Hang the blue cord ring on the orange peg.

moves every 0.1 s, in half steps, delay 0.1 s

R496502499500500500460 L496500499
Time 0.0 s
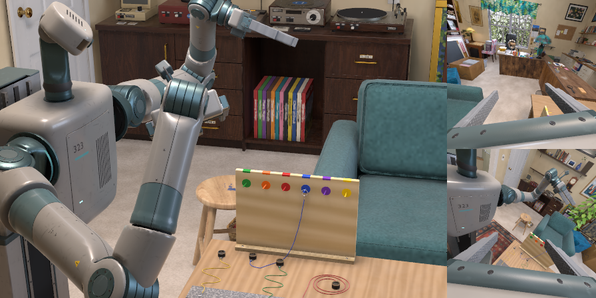C522 R481639617497550586594472520128e456675518 L547626741590535475484473405128e475671808

R503508503499502499460
R512516511497504500460
R528532525492508500460
R546550542487512502460
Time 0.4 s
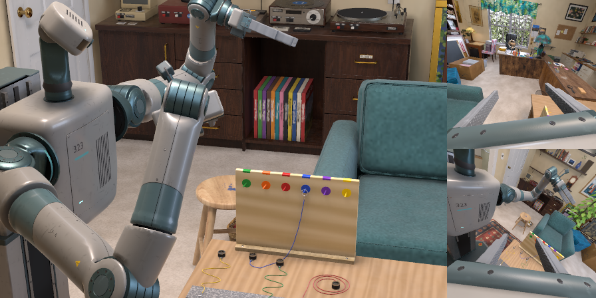C522 R483640617498551586594472519062e456675518 L546626741590535475484473405128e475671808

R562568556483518504481
R574580567480522504500
R582586571479524503500
R585590573477524501500
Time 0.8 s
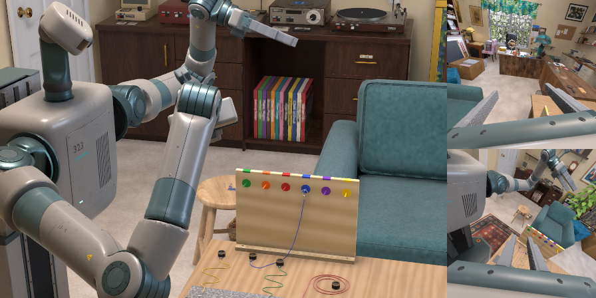C522 R494651627505560580596476512030e462675524 L547626741590535475484473405128e475671808

R587592573477526501500
R589592575477526501500
R589592575476526503500
R588592576476526503500
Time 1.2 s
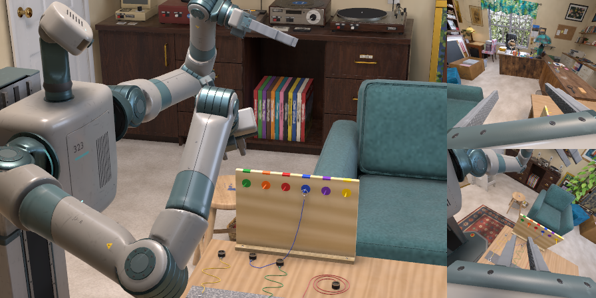C522 R508665639513569571598478502030e470674533 L546626741590535475484473405128e475670808

R586590575477526501500
R586592575477526501500
R587590573477526501500
R587590573477526501500
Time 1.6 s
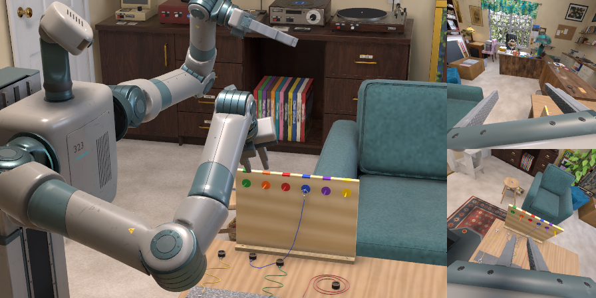C522 R521679651520577560598480492030e478673544 L546626741590535475484473405128e475670808

R587590573477526501500
R585590573477524501500
R582586571477524501500
R576580565479522503500
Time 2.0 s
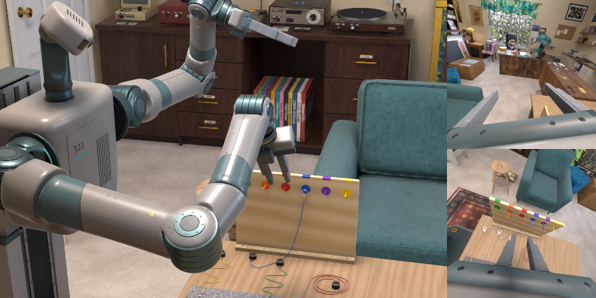C522 R535693662526584548597480483030e486671559 L547626741590535475484473405128e475670808

R564566555483520501500
R549552541487514499500
R531534525491510498500
R516518512
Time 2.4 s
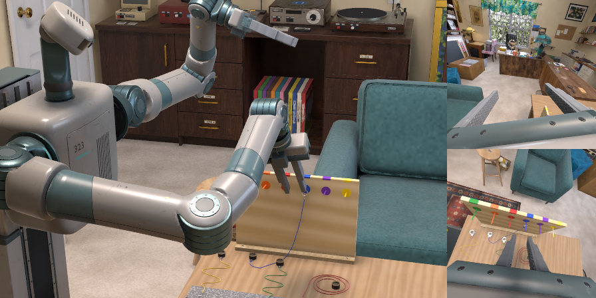C522 R544702670528588538595480476030e490671571 L547626741590535475484473405128e475670808

hold
hold
hold
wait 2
R496500499
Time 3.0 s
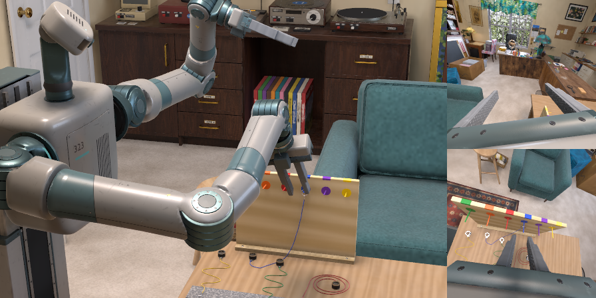C522 R545702670530588537595479475030e490671572 L546626741590535475484473405128e475670808

hold
hold
R496502499
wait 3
R497502500
R503508511
R511516526499500501500
R518526540
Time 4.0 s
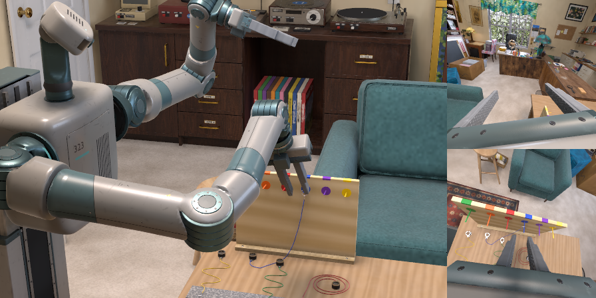C522 R545703671530588537595479475030e490671573 L546626741590535475484473405128e475670808

R521534548
R521534543
R515530535
R510520519
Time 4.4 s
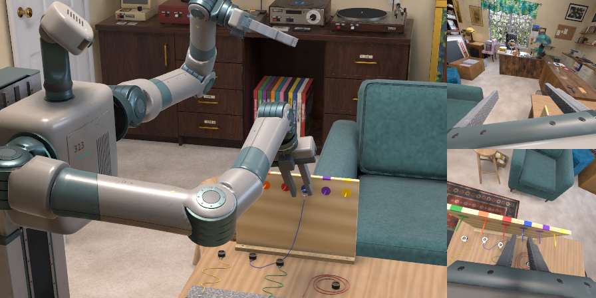C522 R549708678529589536595480475030e492672581 L547626741590535475484473405128e475670808

R502512510
hold
R497502500500500500496
hold
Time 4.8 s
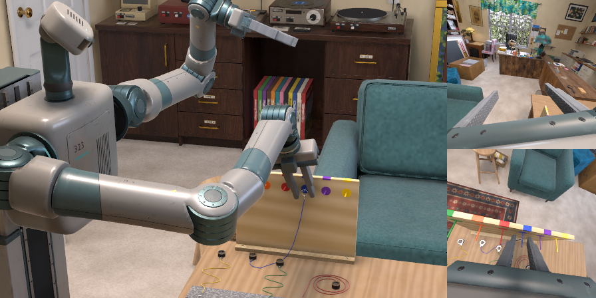C522 R549710680529589536595479475030e492673582 L546626741590535475484473405128e475670808

R499500499500500500496
hold
R499500499501500499496
hold
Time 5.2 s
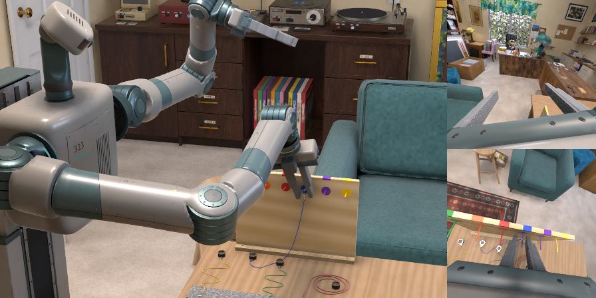C522 R550710680529589536595480475022e492673583 L546626741590535475484473405128e475670808

R496502499500500500496
hold
R496502499500500500496
hold
R497500500500500500505
hold
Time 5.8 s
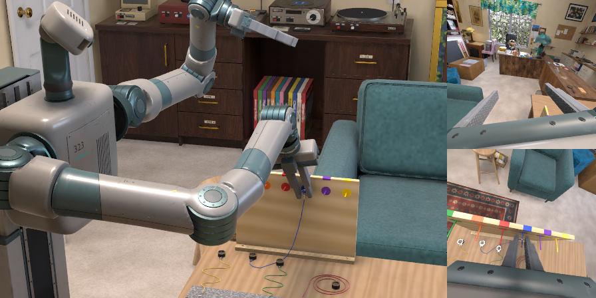C522 R549710680529588537595479475017e492673582 L546626741590535475484473405128e475670808

hold
hold
R498496496
R497492492
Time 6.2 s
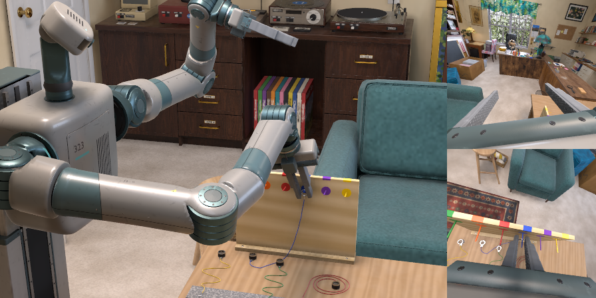C522 R549710680529589536595480475017e492673583 L546626741590535475484473405128e475670808

R492488479
R490488467
R485488454
R483490447 L497500497
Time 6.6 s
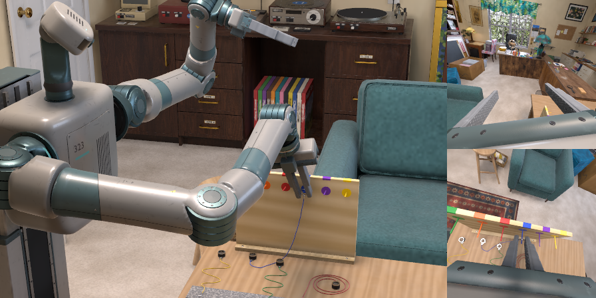C522 R549708676529589536595479475017e491672579 L546626741590535475484473405128e475670808

R475490448e489506455
R464492454
R439494472500500503500
R415496493499500504500
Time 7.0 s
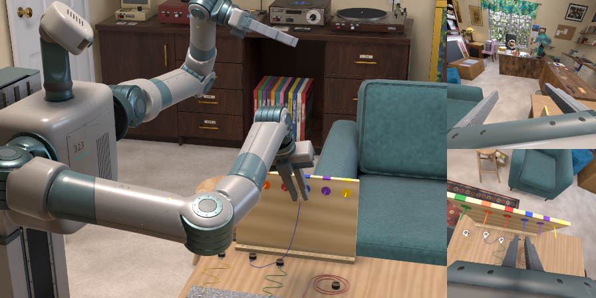C522 R544706669529588537595479475017e489673571 L547626740590535475484473405128e475670808

R393498511499502507500
R384500524498502509500
R395504532
R419506540499500507500
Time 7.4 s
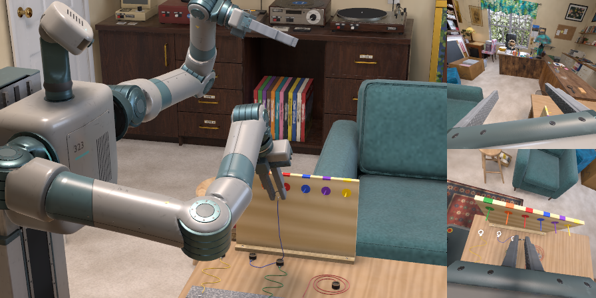C522 R528706672526590536595482474017e489674570 L546626741590535475484473405128e475670808

R450508541
R475508540
R490506529
hold
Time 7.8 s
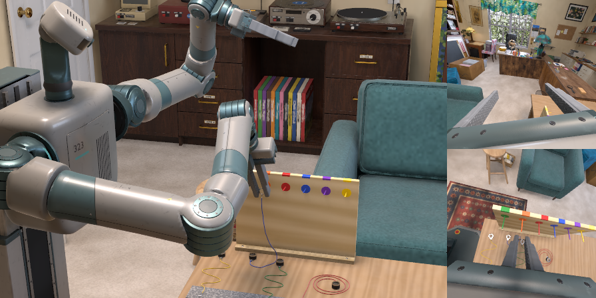C522 R522707678524590535595484475017e490674575 L547626741590535475484473405128e475670808

hold
hold
hold
hold
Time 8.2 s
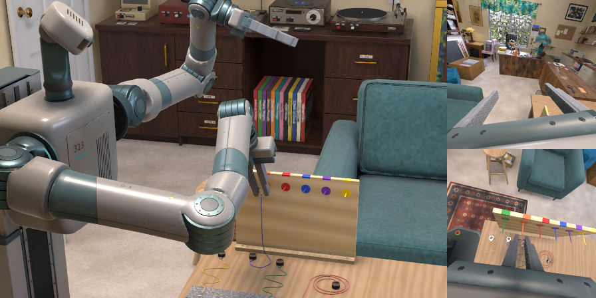C522 R522707679524590536595484474017e490674576 L547626740590535475484473405128e475670808

hold
hold
R499500499
hold
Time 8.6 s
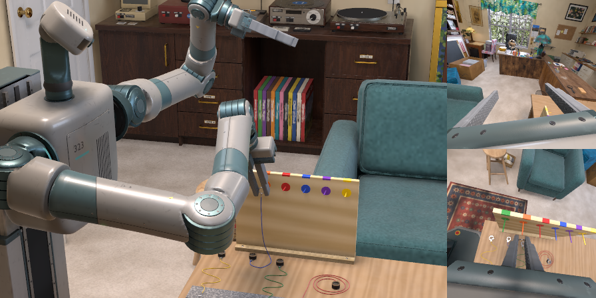C522 R522707679524590536595484474017e490674576 L547626741590535475484473405128e475670808

hold
hold
hold
hold
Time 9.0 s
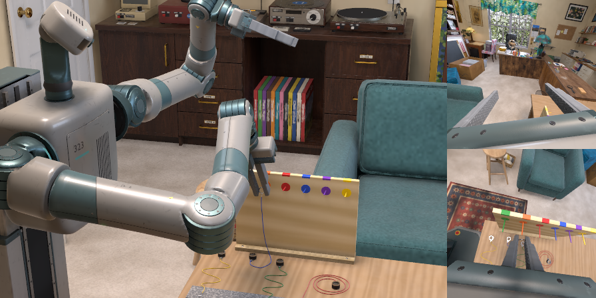C522 R522707679524590536595484474017e490674576 L547626741590535475484473405128e475670808

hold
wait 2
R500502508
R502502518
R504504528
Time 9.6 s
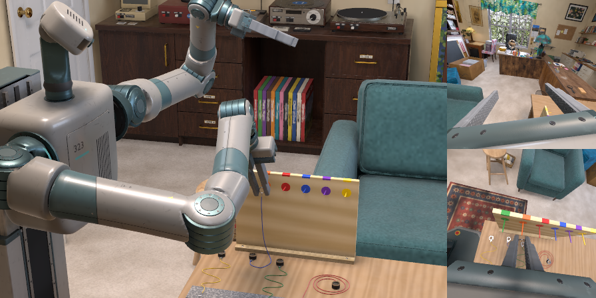C522 R523707679524590536595484474017e490674576 L547626740590535475484473405128e475670808

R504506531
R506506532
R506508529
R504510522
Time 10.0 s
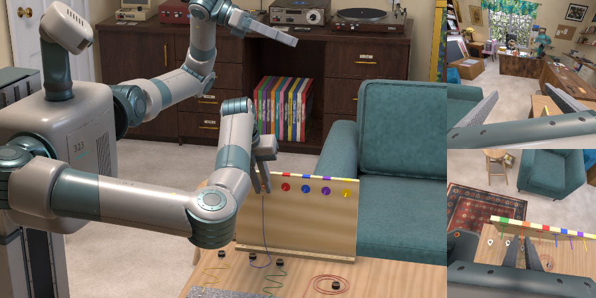C522 R524708685524590536595485474017e492674581 L547626741590535475484473405128e475670808

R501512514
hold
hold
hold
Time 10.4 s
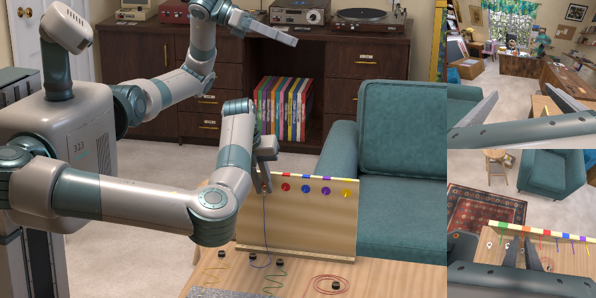C522 R524709687524590536595484474017e492674583 L547626740590535475484473405128e475670808

R497502500500500500513
hold
hold
hold
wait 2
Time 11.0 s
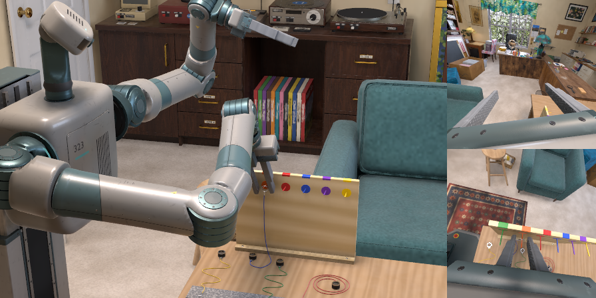C522 R524710687524590536595485475030e492674583 L547626741590535475484473405128e475670808

R497498497
R494490489
R490478481
R484462467
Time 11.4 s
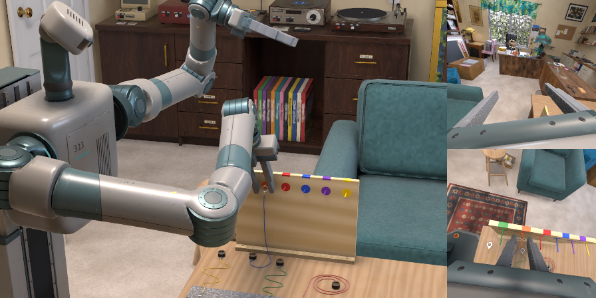C522 R524708686524590536595484474030e492674582 L547626741590535475484473405128e475670808

R476448454
R468434437
R463426424500500500540
R465426417500500500540
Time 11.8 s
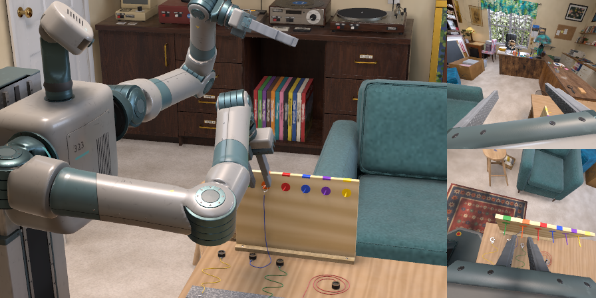C522 R520699678525590536595484474044e491669575 L547626741590535475484473405128e475670808

R465430420500500500536e487466443
R471444434e488470451
R478458450e491480468
R484476470e495486482
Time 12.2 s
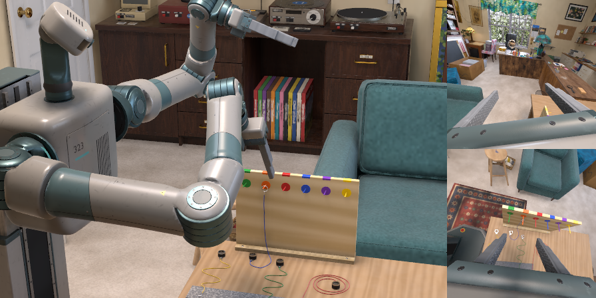C522 R516690667525590536595484474080e489665566 L547626740590535475484473405128e475670808

Re498492493
hold
hold
hold
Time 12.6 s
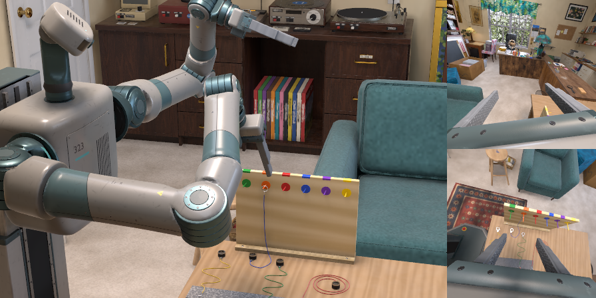C522 R515688665525590536595484474080e488664565 L547626741590535475484473405128e475670808

hold
hold
hold
hold
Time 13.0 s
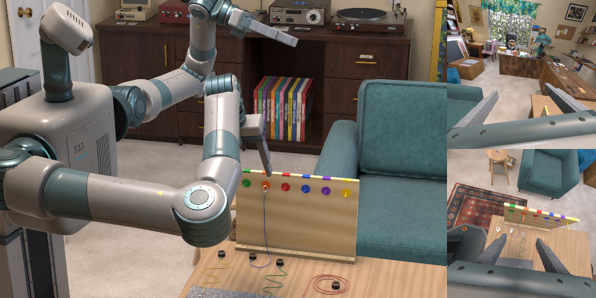C522 R515688665524590536595484474080e488664565 L547626741590535475484473405128e475670808

hold
hold
hold
hold
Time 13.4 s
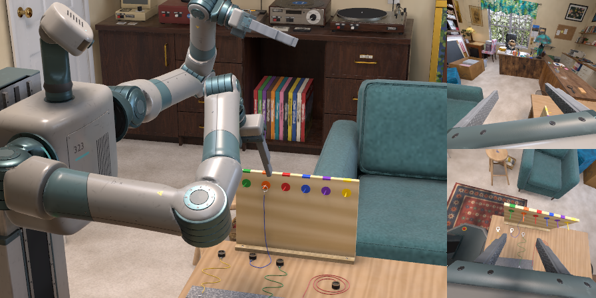C522 R515688665524590536595484474080e488664565 L547626741590535475484473405128e475670808

done
